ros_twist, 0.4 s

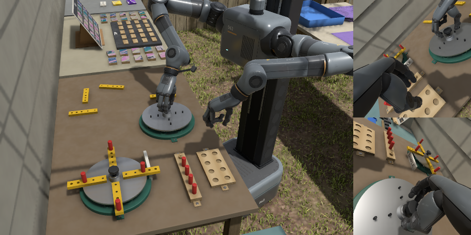R 525 -11 88, 0 -2 -100, 88 47 -1, 48, tips 16 15 123, 26 79 125, 6 79 124, -13 40 66. L 502 279 164, 0 0 -100, -82 57 0, 33, tips 17 -22 124, 26 -72 125, 6 -71 125, -13 -40 66. Base. Camera 1182 963 871, -48 -66 -58, -81 59 0

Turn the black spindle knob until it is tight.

right_twist: {linear: {x: -0.003, y: -0.003, z: -0.001}, angular: {x: -0.02, y: 0.03, z: 1.32}}
right_gripper: {position: 0.048}
right_thumb: {thumb_x: 0.000, thumb_y: 0.000, thumb_z: 0.000}
right_index: {index_x: 0.000, index_y: 0.000, index_z: 0.000}
right_middle: {middle_x: 0.000, middle_y: 0.000, middle_z: 0.000}
right_ring: {ring_x: 0.000, ring_y: 0.000, ring_z: 0.000}
left_twist: {linear: {x: 0.000, y: 0.000, z: 0.000}, angular: {x: 0.00, y: 0.00, z: 0.00}}
left_gripper: {position: 0.033}
left_thumb: {thumb_x: 0.000, thumb_y: 0.000, thumb_z: 0.000}
left_index: {index_x: 0.000, index_y: 0.000, index_z: 0.000}
left_middle: {middle_x: 0.000, middle_y: 0.000, middle_z: 0.000}
left_ring: {ring_x: 0.000, ring_y: 0.000, ring_z: 0.000}
cmd_vel: {linear: {x: 0.000, y: 0.000}, angular: {z: 0.000}}
